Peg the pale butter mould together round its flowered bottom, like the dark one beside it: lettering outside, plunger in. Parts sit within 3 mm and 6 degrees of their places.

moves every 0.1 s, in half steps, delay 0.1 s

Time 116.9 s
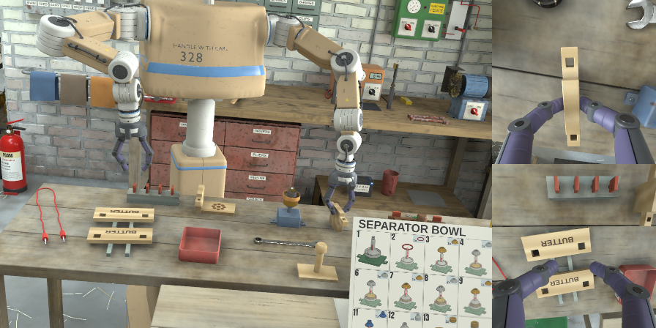C523 R433658616510599503599490495039t500472646i500528647e378566618 L593688629500600500402500480012t500512645i500484646e590580670

L497458503
L492424503500502500500
L482398505500504500500
L466388510501504499500
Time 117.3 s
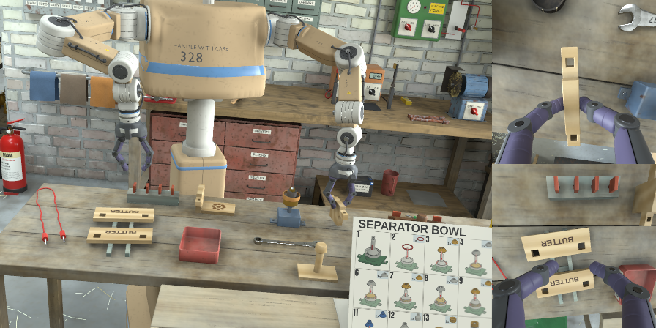C523 R433658616510599503599490495039t500472646i500528647e378566618 L592680629500600499402500480012t500512645i500484646e594573671

L448394512503506500500
L431404515501506501500
L416414517501506501500
L402432521503506500500
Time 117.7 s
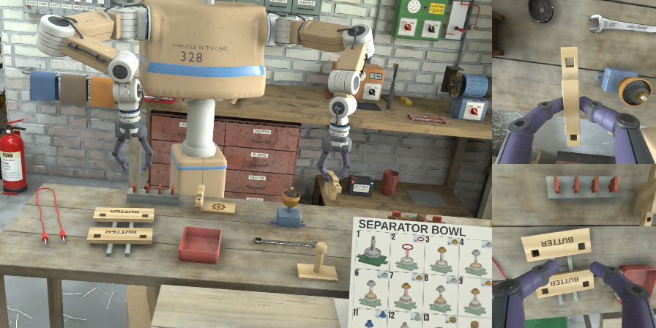C523 R433658616510599503599490495039t500472646i500528647e378566618 L582658630500600499401500484012t500512645i500484646e597558675

L392448523503508500500
L386464523501508501500
L386480523501508501500
L382496524501508501500
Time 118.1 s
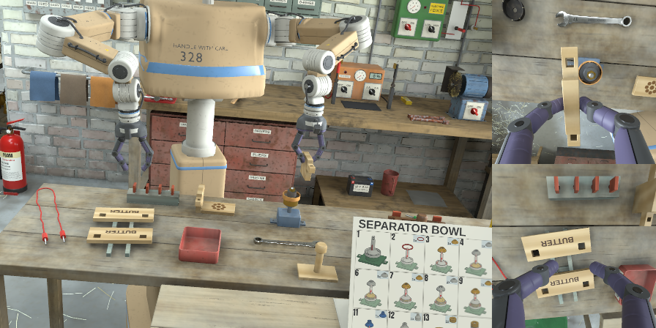C523 R432658616510599503599490495039t500472646i500528647e378566618 L561647634501600499401500490012t500512645i500484646e592552670

L386510523501508501500e430508449
L390526521501508501500
L395542522500508500500
L405558521499508501500
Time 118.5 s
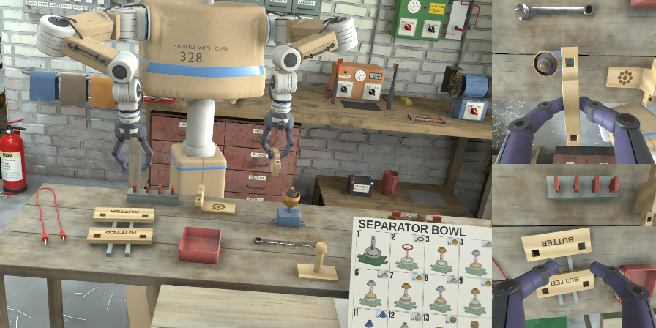C523 R432658616510599503599490495039t500472646i500528647e378566618 L536649638501600500400501496011t500512645i500484646e578554659

L416574517499508501500
L434590515499506501500
L454596512499504501500
L479588508499504501500
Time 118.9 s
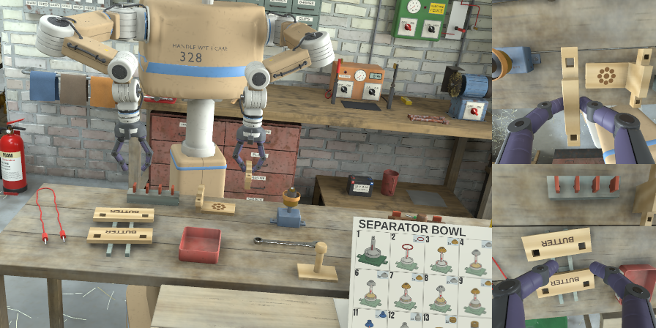C523 R432658616510599503599490495039t500472646i500528647e378566618 L517665641501600500400501501012t500512645i500484646e561567652

L493574505
L500550503
L503524503
L503510503
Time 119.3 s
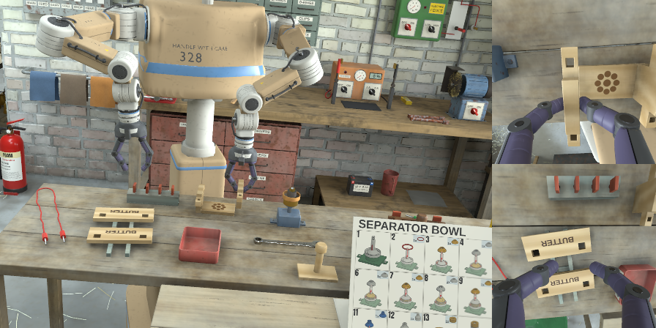C523 R432658616510599503599490495039t500472646i500528647e378566618 L514681642500600500400500503012t500512645i500484646e555579653

hold
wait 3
L503496503
hold
hold
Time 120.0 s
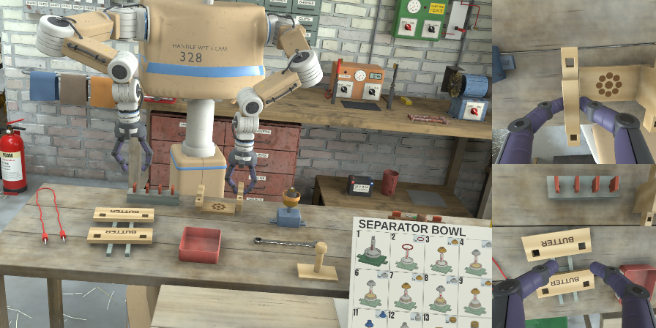C523 R432658616510599503599490495039t500472646i500528647e378566618 L514683642500600500400500503012t500512645i500484646e556580653

L503498503
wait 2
L500502503
L499510501
L499516501
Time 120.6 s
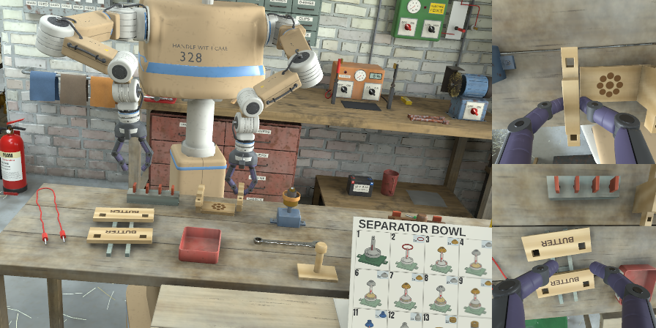C523 R432658616510599503599490495039t500472646i500528647e378566618 L514684642500600500400500503012t500512645i500484646e556580653

L499518501
L497514503499500499500
L496508504
L497502503
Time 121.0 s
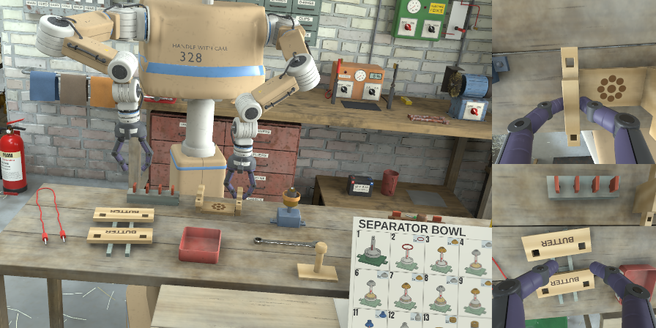C523 R432658616510599503599490495039t500472646i500528647e378566618 L513688642501600500400501503012t500512645i500484646e554583653

L501500501
hold
hold
hold
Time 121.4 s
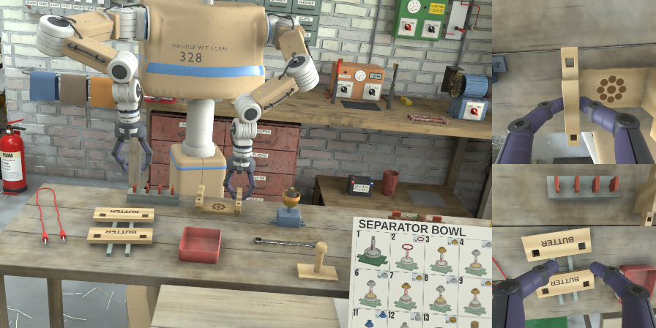C523 R432658616510599503599490495039t500472646i500528647e378566618 L513688642501600499400501503011t500512645i500484646e553584653

Rt500494500i500506500 L500498503t500485493i500523490
Rt500482500i500518500 L500496503t500495498i500508497
Rt500472500i500528500 L500494503t500501500i500499500
Rt500477500 L500492503t500503500i500497500
R499504501500508500500 L503482503t500505500i500495500
